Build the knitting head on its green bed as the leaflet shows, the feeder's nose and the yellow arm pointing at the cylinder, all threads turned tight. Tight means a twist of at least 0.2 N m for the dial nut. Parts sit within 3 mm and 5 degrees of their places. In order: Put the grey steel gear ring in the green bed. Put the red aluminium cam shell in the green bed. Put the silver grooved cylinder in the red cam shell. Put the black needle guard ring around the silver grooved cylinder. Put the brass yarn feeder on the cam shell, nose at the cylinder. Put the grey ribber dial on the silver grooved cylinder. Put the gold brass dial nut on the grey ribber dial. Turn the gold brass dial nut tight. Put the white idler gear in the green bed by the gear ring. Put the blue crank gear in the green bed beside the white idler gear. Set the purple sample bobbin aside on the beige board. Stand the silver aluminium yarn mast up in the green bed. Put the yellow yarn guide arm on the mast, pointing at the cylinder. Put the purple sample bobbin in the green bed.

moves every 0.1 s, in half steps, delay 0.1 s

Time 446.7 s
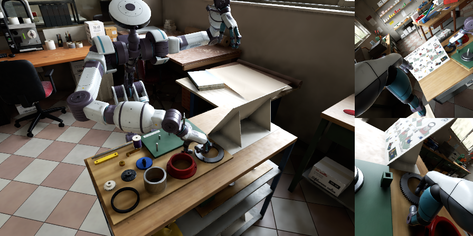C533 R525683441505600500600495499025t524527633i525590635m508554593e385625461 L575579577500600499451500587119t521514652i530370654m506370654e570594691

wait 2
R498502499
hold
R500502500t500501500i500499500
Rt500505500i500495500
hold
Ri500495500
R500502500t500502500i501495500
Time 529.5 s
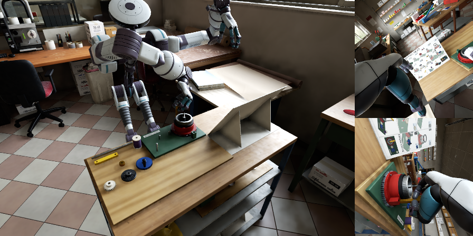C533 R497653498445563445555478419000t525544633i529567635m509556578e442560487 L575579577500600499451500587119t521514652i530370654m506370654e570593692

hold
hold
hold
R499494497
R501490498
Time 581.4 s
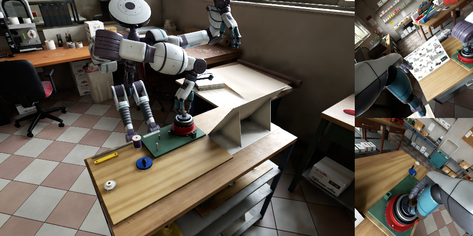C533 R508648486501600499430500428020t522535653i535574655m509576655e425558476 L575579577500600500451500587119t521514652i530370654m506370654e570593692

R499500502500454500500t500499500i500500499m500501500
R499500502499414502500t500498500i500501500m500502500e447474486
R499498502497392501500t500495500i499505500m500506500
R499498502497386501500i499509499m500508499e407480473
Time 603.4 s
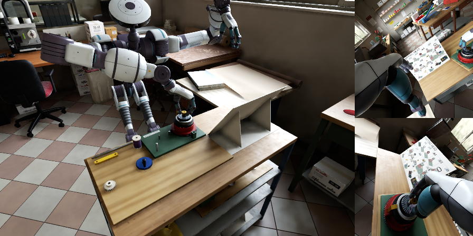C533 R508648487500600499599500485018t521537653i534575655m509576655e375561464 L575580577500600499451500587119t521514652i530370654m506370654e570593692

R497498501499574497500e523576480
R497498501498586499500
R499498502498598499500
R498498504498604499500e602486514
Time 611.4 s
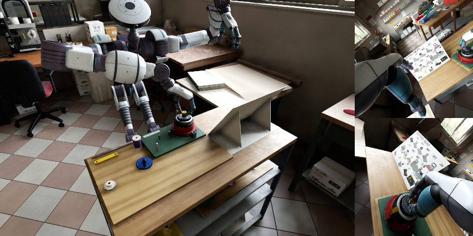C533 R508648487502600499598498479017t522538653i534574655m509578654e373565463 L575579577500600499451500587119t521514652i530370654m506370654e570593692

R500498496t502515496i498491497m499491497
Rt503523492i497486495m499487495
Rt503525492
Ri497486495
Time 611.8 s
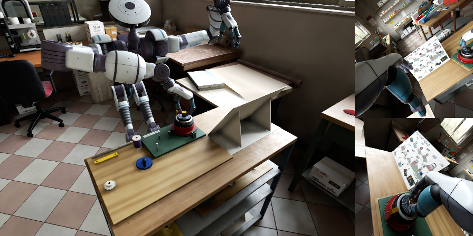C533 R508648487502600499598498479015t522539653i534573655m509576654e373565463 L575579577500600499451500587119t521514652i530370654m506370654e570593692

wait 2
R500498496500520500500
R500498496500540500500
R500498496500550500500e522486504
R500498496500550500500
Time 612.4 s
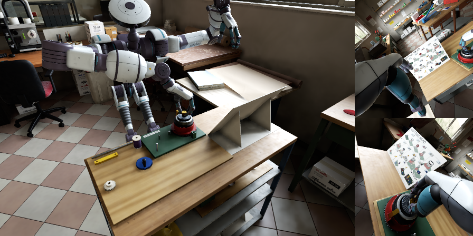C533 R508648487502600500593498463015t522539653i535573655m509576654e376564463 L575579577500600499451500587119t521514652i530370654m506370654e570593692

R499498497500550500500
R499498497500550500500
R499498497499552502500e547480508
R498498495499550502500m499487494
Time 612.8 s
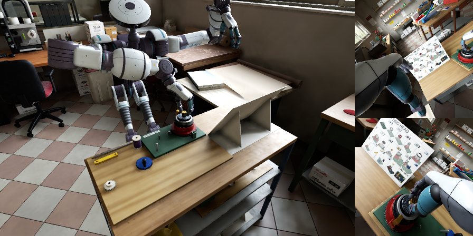C533 R508648487502600500574499433015t521539653i535572655m509577655e384562464 L575579577500600499451500587119t521514652i530370654m506370654e570593692

R497498497499538502500
R497496497499526502500t506525491
R495496496499520502500
R495498496499518502500
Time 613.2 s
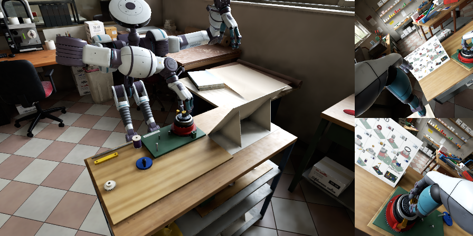C533 R508648487502600500556499417015t519539653i535572654m509577655e390561465 L575580577500600499451500587119t521514652i530370654m506370654e570593692

R497498497499518502500t508525492m499486494
R495496496499518502500e519488507
R495498496500518500500
R495498496500518500500t509525491
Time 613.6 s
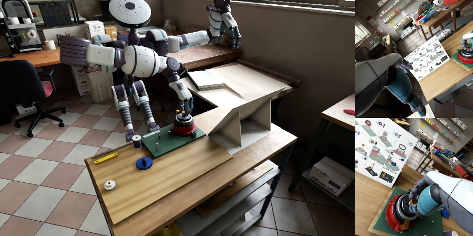C533 R508648487502600500546499411015t519539653i535572654m509577654e393560466 L575579577500600499451500587119t521514652i530370654m506370654e570592692

R498500499500498500500
hold
Rt511526491
hold
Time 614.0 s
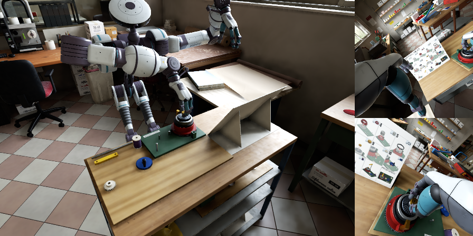C533 R508648487502600500546499411015t520539653i535572654m509577654e393561465 L575579577500600499451500587119t521514652i530370654m506370654e570592692

hold
R500500500500500500500
hold
hold
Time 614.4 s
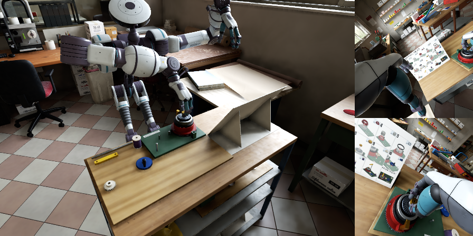C533 R509648487502600500547498412015t520539653i535572654m509577654e393561465 L575579577500600499451500587119t521514652i530370654m506370654e570592692

hold
R500500500500500500500
hold
Rt511525492i496487495
hold
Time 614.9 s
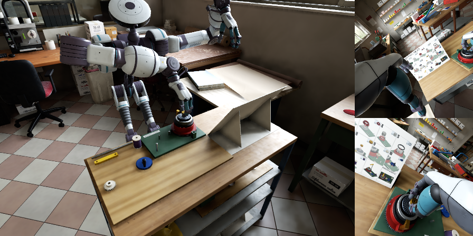C533 R509648487503600500547498412015t520539653i534572654m509577654e393561465 L575579577500600499451500587119t521514652i530370654m506370654e570592692

hold
Rt506515496i498492497m500492497
Rt492499500i501500500m500499500
Rt492497500i501502500m500501500
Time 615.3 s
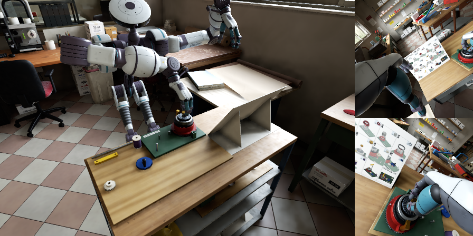C533 R509648487503600500547498412014t528540653i534571654m509577655e393561465 L575579577500600499451500587119t521514652i530370654m506370654e570592692

Rt493497500m500501500
Ri500501500
Rt497499500i500501500m500501500
Rt498496500i500504500m500504500
Rt499493500i500512500m500508500
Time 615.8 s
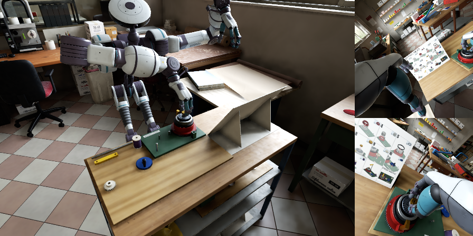C533 R509648487503600500547498412021t521536653i535574655m509580655e393561465 L575579577500600499451500587119t521514652i530370654m506370654e570592692

Ri499512500m500506500
Rt501498500i499506500m500502500
Rt501501500m500499500
hold
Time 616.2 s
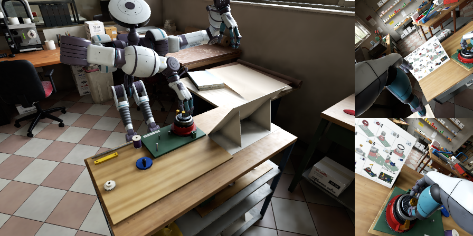C533 R509648487503600500547498412033t521531653i534584654m509585655e393561465 L575579577500600499451500587119t521514652i530370654m506370654e570592692

Ri500499500
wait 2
R500484500499502502500 Le505510489
R498470499
R498462499 L500500500
R498462499
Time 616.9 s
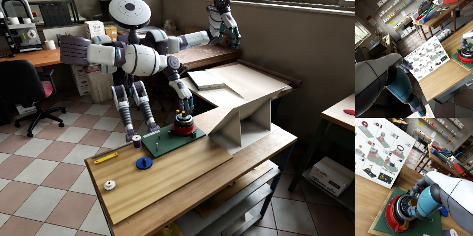C533 R508645487502600499546498411033t521531653i534584654m509585655e392559466 L575580577500600500451500587119t521514652i530370654m506370654e570594691

R500478500
hold
R501500498
hold
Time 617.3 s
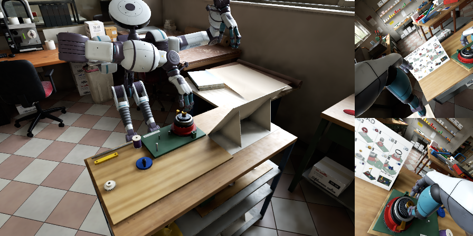C533 R508641487502600499546498411033t521531653i534584654m509585655e391558466 L575579577500600499451500587119t521514652i530370654m506370654e570594691

hold
Rt500496501i499507502m500495497
Rt500482502i496522503m499480483
Rt501471502i495534501m499470460
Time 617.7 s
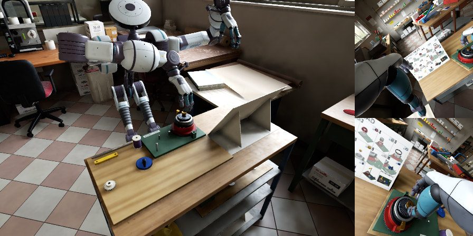C533 R508641487502600499546498411039t521525655i532594657m508576649e391558466 L575579577500600499451500587119t521514652i530370654m506370654e570594691

Rt501462498i492531498m500477448
Ri493523495m501492461
Rt500485496i494511496m501499483
Rt500494498m500500494
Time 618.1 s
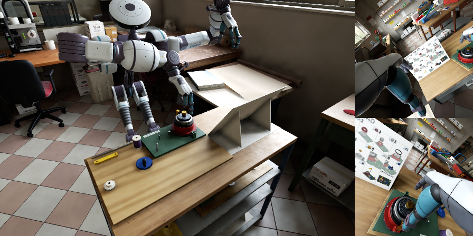C533 R508641487502600499546498411082t522489653i523628653m508554596e391558466 L575579577500600499451500587119t521514652i530370654m506370654e570594691

Rm500500497
hold
R492502490t500509501i499489502
R476508471500496500500t500513502i500486502e461504493
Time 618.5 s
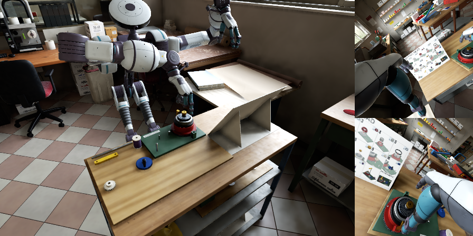C533 R508641486502600499546498411081t522488652i522626653m508554593e391558466 L575579577500600499451500587119t521514652i530370654m506370654e570594691

R455514449500494500500t500514501i500485501e431510488
R439518428500490500500t500512500i500489500e407520486
R430522417500490500500t499511500i499490500e394528486
R427524414501488498500t500510499i500490495e391534492
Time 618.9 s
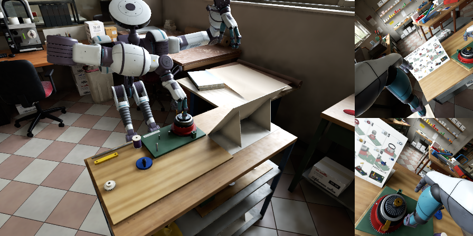C533 R497644473501600499551499414055t522506653i521608654m508554593e374562464 L575579577500600499451500587119t521514652i530370654m506370654e570594691

R429524415499488497500t500510495i501489490e392536496
R427524414498488499500t501511487i502490485e395530502
R427524414498490499500t502511482i502491486e400530507
R427524414500490500500t502507486i502492492e407532510
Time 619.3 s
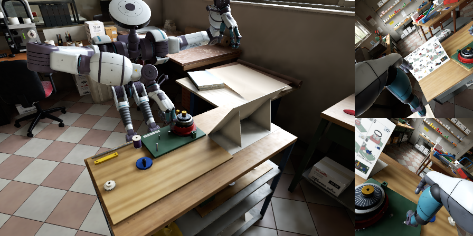C533 R482649456502600499558497419032t523521641i524593639m508554593e353568464 L575579577500600499451501587119t521514652i530370654m506370654e570594691

R428524416500488500500t501507493i501497497e413534513
R429524415498488499500i500497499e415530516
R427522414498490499500t500502499i500498499e421526519
R427522414498490499500e427528519
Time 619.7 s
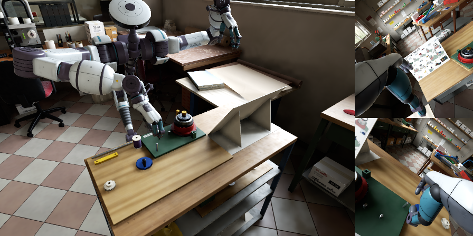C533 R468654438502600498565497424023t524527634i525588635m508554593e336574467 L575579577500600499451500587119t521514652i530370654m506370654e570594691

R429522415498488499500t500501500i500499500e434524520
R429524415498488499500t500501500i500499500m500500499e442522520
R427524414500490500500t500503499i500497499m500500497e450520519
R427524415500490500500t500500499i500499500m500501500e458524516
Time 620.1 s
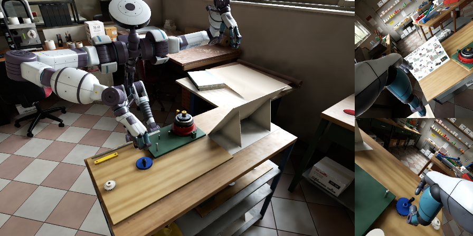C533 R453659421503600498571497430021t524529633i525586635m508554592e324579471 L575579577500600499451500587119t521514652i530370654m506370654e570594691

R429522415498488499500t500501500i500501500m500500501e462520516
R429524415498488499500e467522514
R429524415498488499500e476524509
R429520415498490499500e481520507
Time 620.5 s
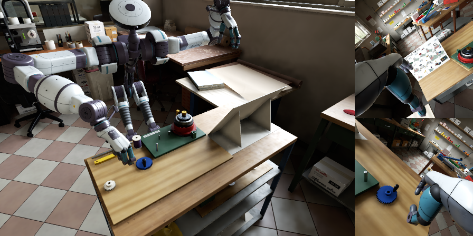C533 R439663403504600498577496436021t524530633i525587635m508554593e318584474 L575579577500600499451501587119t521514652i530370654m506370654e570594691

R434522423498490499500
R443520436500492500500
R465510457500494500500
R485504480
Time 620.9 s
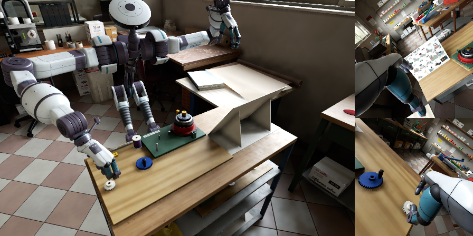C533 R427667390504600498580495441020t524530633i525587635m508554593e316588474 L575579577500600499451500587119t521514652i530370654m506370654e570594691

hold
hold
hold
R502516501498500499500
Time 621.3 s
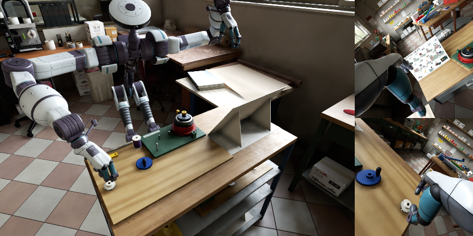C533 R427667390504600498581495441020t524530633i525587635m508554593e316588474 L575579577500600499451500587119t521514652i530370654m506370654e570594691

R503532499
R503546499e510508492
R503544497
R503540499
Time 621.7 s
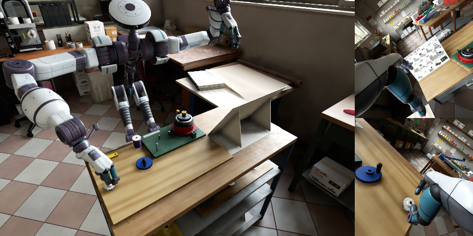C533 R428674389504600497581495441020t524530633i525587635m508554593e318590473 L575579577500600499451500587119t521514652i530370654m506370654e570594691

R500532500
R500516500
R500506500
hold
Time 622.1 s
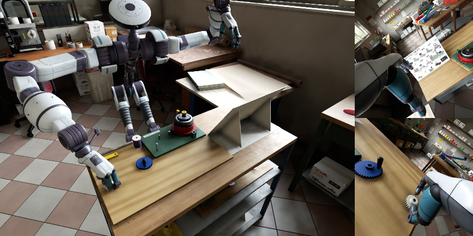C533 R428679389505600497581495441020t524530633i525587635m508554593e318592472 L575579577500600499451500587119t521514652i530370654m506370654e570594691

hold
R500502500
hold
R500504500
hold
R500502500
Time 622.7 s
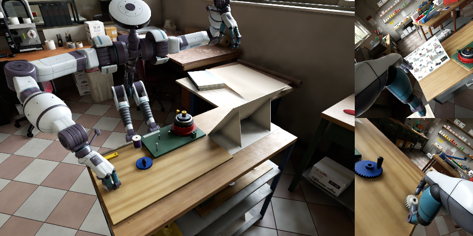C533 R428679389505600497581495441020t524530633i525587635m508554593e318592472 L575579577500600499451500587119t521514652i530370654m506370654e570594691

R500502500
hold
R500504500
Rt500503500i500497500
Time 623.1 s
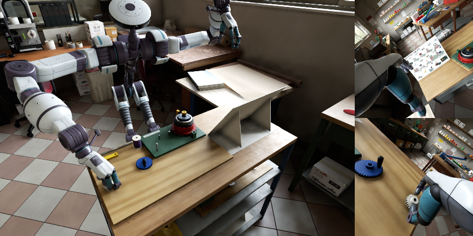C533 R428680389504600497581495441020t524530633i525587635m508554593e318592472 L575579577500600499451500587119t521514652i530370654m506370654e570594691

Rt500505500i500495500
hold
Ri501495500
Ri501496500
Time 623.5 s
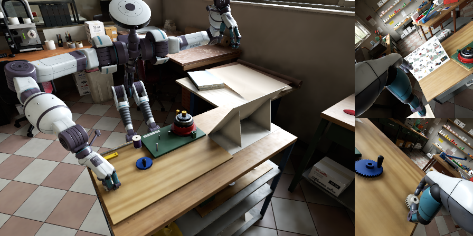C533 R428680389504600497581495441014t524534633i526583635m508554593e318592472 L575579577500600499451500587119t521514652i530370654m506370654e570594691

Rt500501500i501496500
Rt500502500i500496500
Rt500503500i500496500
Rt500499500i499500500
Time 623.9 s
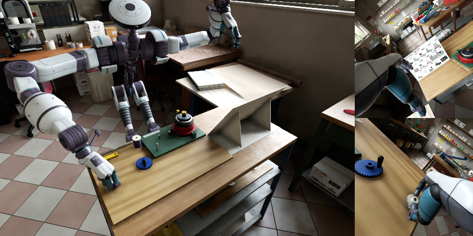C533 R428680389505600497581495441009t524536634i526578635m508554593e318592472 L575579577500600499451500587119t521514652i530370654m506370654e570594691

Rt501504498i501496498m500500498
R500502500t501510495i502490495m500499496
R500504500t502515493i503486493
Rt501514495m500500496
Rt501515495i502486494m501500496
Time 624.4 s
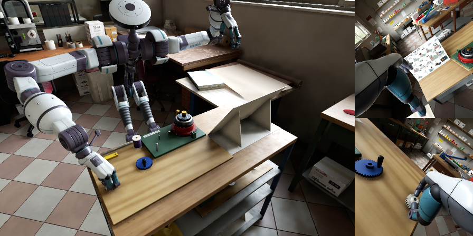C533 R428680389505600497581494441007t525537632i527576634m508553589e318592472 L575579577500600499451500587119t521514652i530370654m506370654e570594691

Rt501515494m501500496
R501504498m500500496
Rm500500496
R500504500
